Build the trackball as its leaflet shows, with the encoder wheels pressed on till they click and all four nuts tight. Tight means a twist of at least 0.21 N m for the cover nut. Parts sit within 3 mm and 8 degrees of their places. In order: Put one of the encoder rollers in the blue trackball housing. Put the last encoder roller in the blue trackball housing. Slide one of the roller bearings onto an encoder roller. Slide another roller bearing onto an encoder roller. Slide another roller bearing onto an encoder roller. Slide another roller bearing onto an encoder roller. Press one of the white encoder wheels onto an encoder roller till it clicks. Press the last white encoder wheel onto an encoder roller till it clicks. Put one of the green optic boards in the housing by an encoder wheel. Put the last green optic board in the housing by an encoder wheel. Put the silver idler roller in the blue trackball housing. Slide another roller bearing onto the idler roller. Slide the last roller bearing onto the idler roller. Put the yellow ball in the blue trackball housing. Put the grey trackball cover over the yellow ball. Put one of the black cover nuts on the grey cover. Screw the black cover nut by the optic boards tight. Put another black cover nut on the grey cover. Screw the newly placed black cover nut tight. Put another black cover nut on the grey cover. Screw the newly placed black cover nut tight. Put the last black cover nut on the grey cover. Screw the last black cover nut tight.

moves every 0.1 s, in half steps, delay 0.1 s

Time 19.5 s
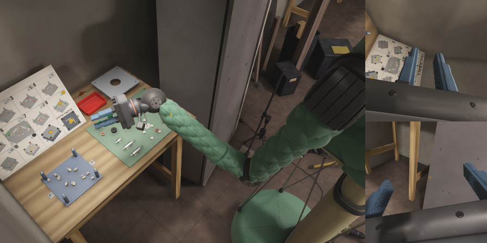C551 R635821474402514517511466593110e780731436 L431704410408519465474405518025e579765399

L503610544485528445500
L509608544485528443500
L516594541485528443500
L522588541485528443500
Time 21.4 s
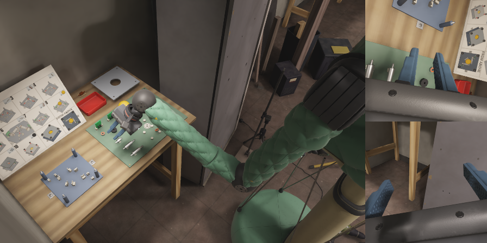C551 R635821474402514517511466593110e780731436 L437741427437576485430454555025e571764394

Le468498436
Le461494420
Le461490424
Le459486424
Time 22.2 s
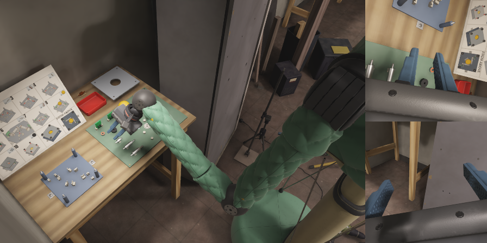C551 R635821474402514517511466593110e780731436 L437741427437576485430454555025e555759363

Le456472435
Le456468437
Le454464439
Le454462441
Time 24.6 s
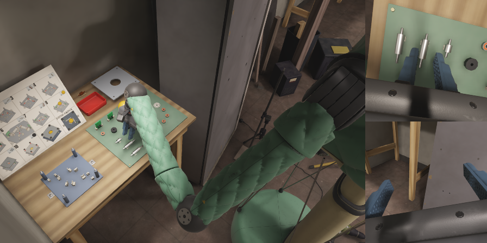C551 R635821474402514516511466593110e780731436 L449761439478594474424500565025e518732344

hold
hold
hold
L502494502
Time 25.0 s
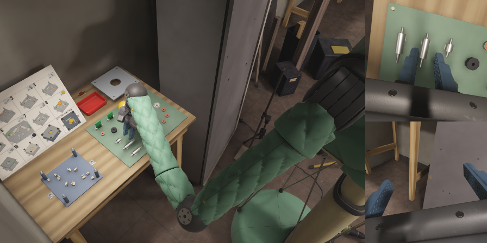C551 R635821474402514517511466593110e780731436 L449761439478594474424500566025e518732344

hold
hold
hold
L502512498
L500528496e512510501
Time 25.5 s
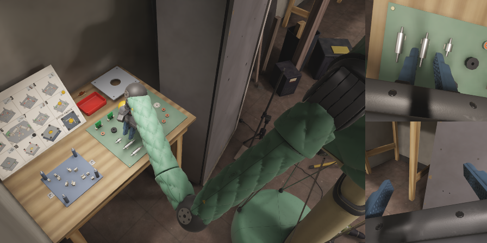C551 R635821474402514517511466593110e780731436 L449761440478594474424500566025e518733344

L500536496
L502534496
L502536496
L502534496
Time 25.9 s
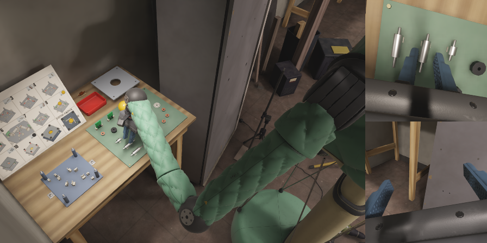C551 R635821474402514517511466593110e780731436 L449769439478594474424500565025e521735344

L500522498
L502512500
L502506500
L502506500500500500475
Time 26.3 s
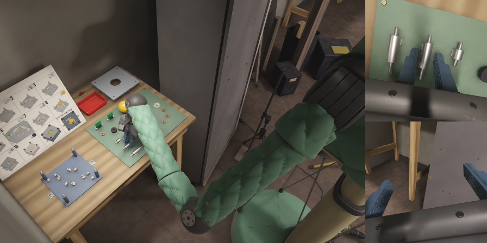C551 R635821474402514517511466593110e780731436 L449775438478594474424500565025e522735343

hold
hold
hold
L502494500
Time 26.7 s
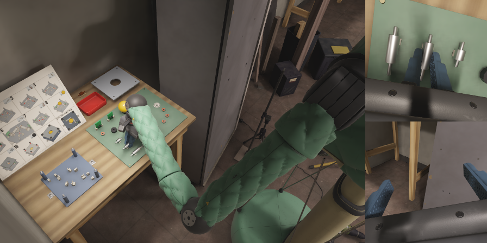C551 R635821474402514517511466593110e780731436 L448775438478594474424500565014e522735344

L502476500
L500456498502496502500
L487452489508478504500
L473462480514456503500e511518519
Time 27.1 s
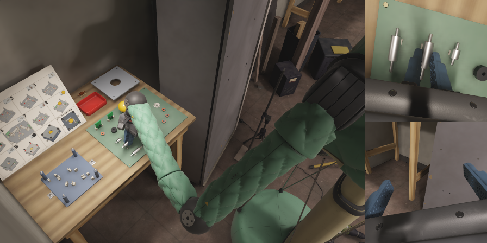C551 R635821474402514517511466593110e780731436 L447769437479595475420498560014e521735343

L465478476516444505500e520526529
L460486474518438507500e522526531
L460492474518440507500e520524531
L458494472518438505500e518524537
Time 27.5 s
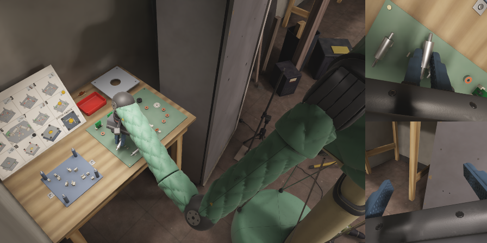C551 R635821474402514517511466593110e780731436 L438766432485597481403489520014e526740349

L458492472516438503500e514520541
L458490472516438503500e511518543
L460492472514438503500
L460492472514436501500
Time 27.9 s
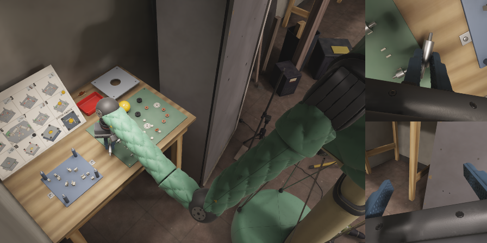C551 R635821474402514517511466593110e780731436 L430765427491599487403488479014e528744356

L458492474512436501500
L458490474512436499500
L460492472510438497500
L460492474510438497500
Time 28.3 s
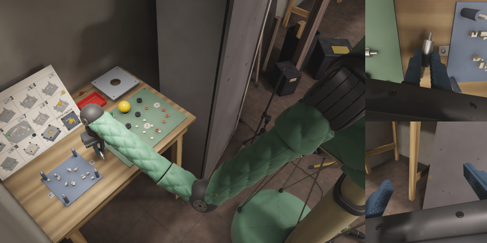C551 R635821474402514517511466593110e780731436 L420765420497600494427494432014e528746368

L460492474510436497500
L460490474508438496500
L458490472508438494500
L460490472506438492500
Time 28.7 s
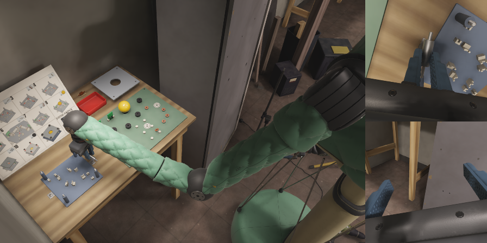C551 R635821474402514517511466593110e780731436 L412764415502600500461500408014e526745376

L460490474506436492500
L458490474506436492500
L460490472503438490500
L460490472501438488500
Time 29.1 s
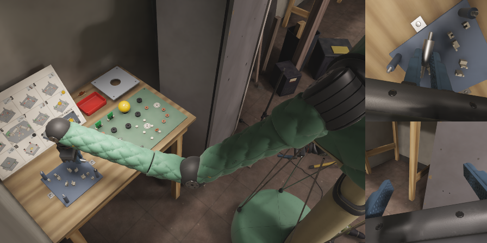C551 R635821474402514517511466593110e780731436 L401763409509599507514506401014e517738388

L460490474501438488500
L462490474501440488500
L469490478501450490500
L475490483502460492500
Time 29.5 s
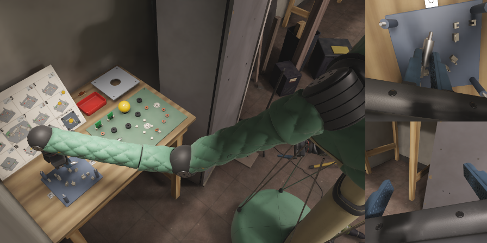C551 R635821474402514517511466593110e780731436 L393762404513598513550504414014e511732393

L479492485500468492500
L481496487500470494500
L485518489500474494500
L488534493500478496500
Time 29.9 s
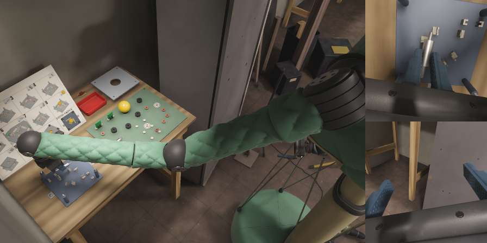C551 R635821474402514517511466593110e780731436 L388763401515597517570501429014e505726395

L494524494500486498500
hold
L504496500
hold
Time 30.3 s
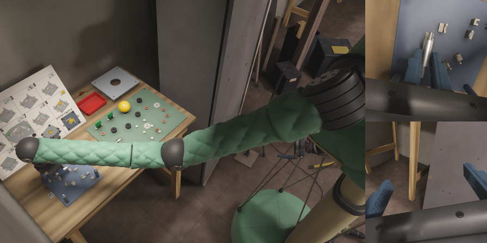C551 R635821474402514517511466593110e780731436 L387767400516597518576500435014e504724395

hold
hold
L500498498502502500500
L500500494
L500502496
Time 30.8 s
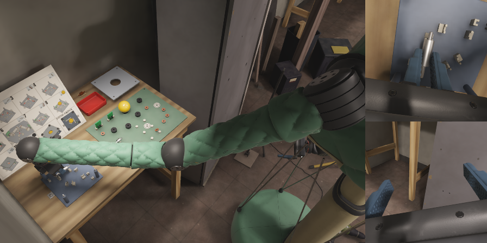C551 R635821474402514517511466593110e780731436 L387768400516597519575500434014e504724395

L502504498
L504502502
L506498504
L506498504504500498500
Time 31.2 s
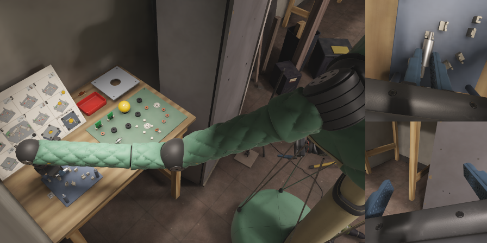C551 R635821474402514517511466593110e780731436 L387769400516597519575500434014e504724395

L504498502506500494500
L504500500508500494500
L502500500508500494500
L502504500508500494500
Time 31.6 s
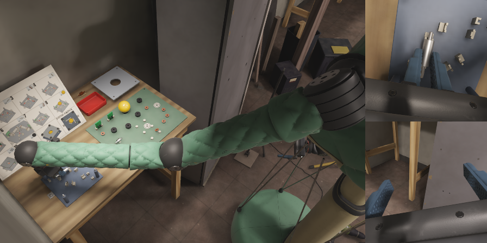C551 R635821474402514516511466593110e780731436 L387770400519595523575500434014e502722394

L502504500506500496500
L504502500504500498500
hold
hold
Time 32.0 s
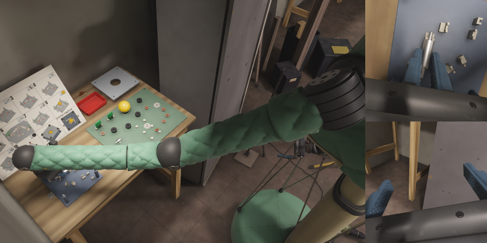C551 R635821474402514517511466593110e780731436 L387772400522594526575500434014e500720393

hold
L502496500500500500510
L502496500500500500508
hold
hold
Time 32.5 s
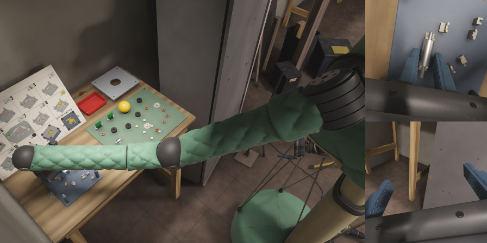C551 R635821474402514517511466593110e780731436 L386772400522594526575500434022e500720393

L504490500
L502466498
L502446496500504502500
L500454496500526508503
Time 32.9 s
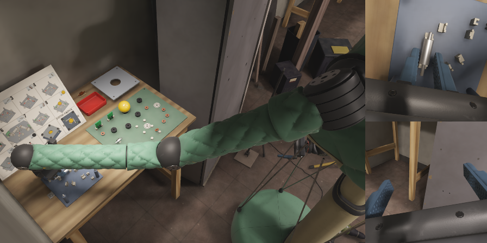C551 R635821474402514517511466593110e780731436 L386766399522594526575501434022e500720394

L504482498501548516500
L502496496501558520500
L502498496499562520500
L502496498499562520500
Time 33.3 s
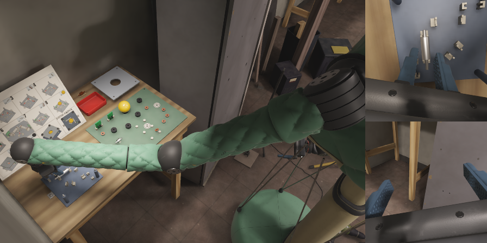C551 R635821474402514517511466593110e780731436 L386764399519597518542508410025e502722389

L506498500501560518500
L506496500499560518500
L506496500499562518500e513514477
L508496502497562516500
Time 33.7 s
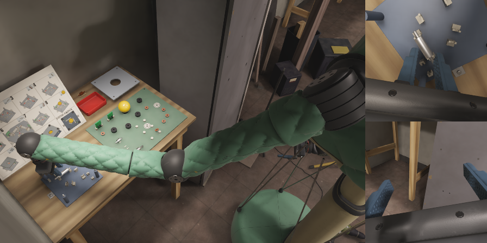C551 R635821474402514517511466593110e780731436 L387765399512599510497510401025e505727383

L510496503497562514500
L514498501495562512500
L518496505495562512500
L525496509493564510500
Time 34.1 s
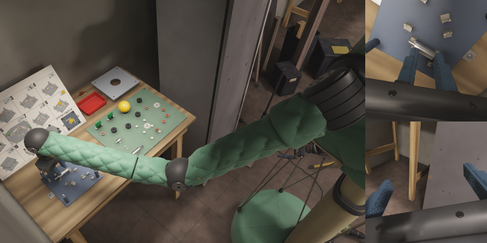C551 R635821474402514517511466593110e780731436 L389765400505600502451504413025e509730375

L529496510490562509500
L537496514490562509500
L543498517490562507500
L549496519488564505500
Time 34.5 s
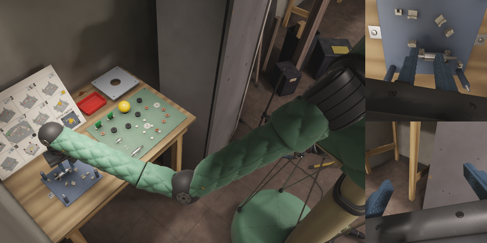C551 R635821474402514517511466593110e780731436 L396765403497600494417495445025e514734365

L551496521488562505500
L562498524486562503500
L572498530486562501500
L584496535486558501500e531512454
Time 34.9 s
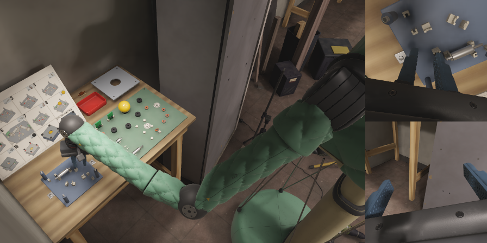C551 R635821474402514517511466593110e780731436 L406765407491599487402489483025e519736356

L597496542486554499500e534514458
L603496544484550497500e530510460
L601498544484546497500e524506465
L601498544486542497500
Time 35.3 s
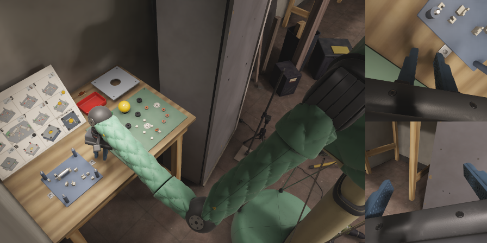C551 R635821474402514517511466593110e780731436 L429765417485597480404491528025e527739344

L601498544488542497500
L603496546486542497500
L597498542486540497500
L582516537488534497500e511504489
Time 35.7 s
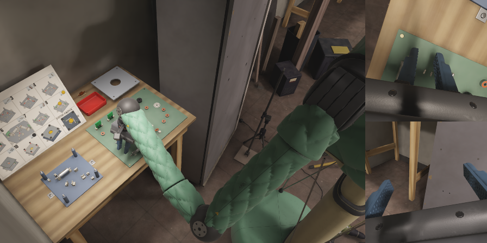C551 R635821474402514517511466593110e780731436 L448765425480595476416496553025e529739339

L558530527492524498500
L531524514496512498500
hold
hold
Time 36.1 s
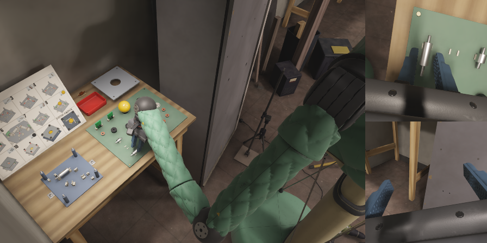C551 R635821474402514517511466593110e780731436 L458770430477594474425500566025e531740337

hold
L502512500
L502528500
L502524500
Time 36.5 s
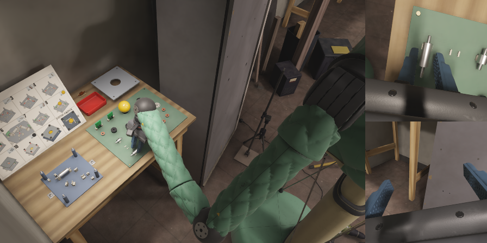C551 R635821474402514517511466593110e780731436 L458774430478594474425500566025e532740337

L500508500
L500500500
L502498500502500500475
hold
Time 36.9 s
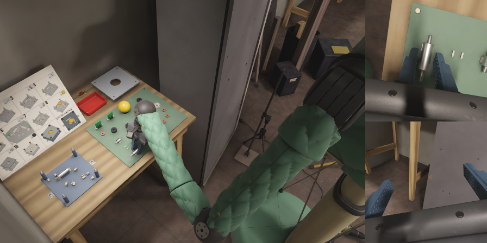C551 R635821474402514517511466593110e780731436 L458775430478594474425500566025e533740337

hold
hold
L502494500
L502476500
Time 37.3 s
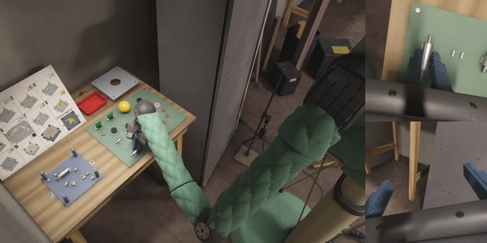C551 R635821474402514517511466593110e780731436 L458775430478594475425500566014e533740336

L498454498498502500500
L479430489498518498500
L461418478498536494500e452450467
L442422467498550492500e445434455
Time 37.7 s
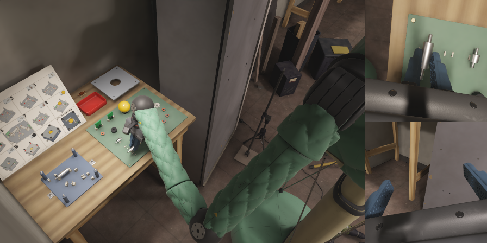C551 R635821474402514516511466593110e780731436 L454765428477594476431502572014e529737335

L432434462495558490500e443424447
L426450460495562490500e447420445
L428470460496562492500e457426448
L427484460494562494500
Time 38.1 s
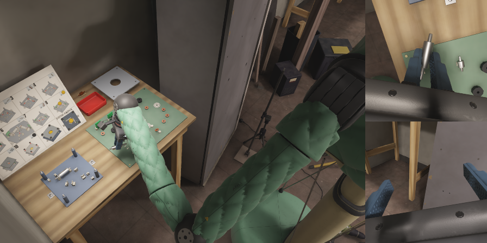C551 R635821474402514517511466593110e780731436 L439753421475595483468508594014e517722324

L430494462494562496500
L428496462494562496500
L429500460494562498500e478442467
L427510460492562498500e482452473
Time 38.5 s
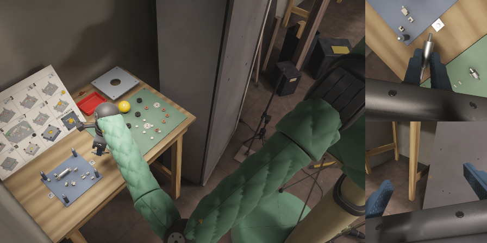C551 R635821474402514517511466593110e780731437 L421753411472596492519514597014e509703313

L432520462492560500500e485460481
L444522469494550502500e489472489
L461522476496538502500
L467524480496532502500
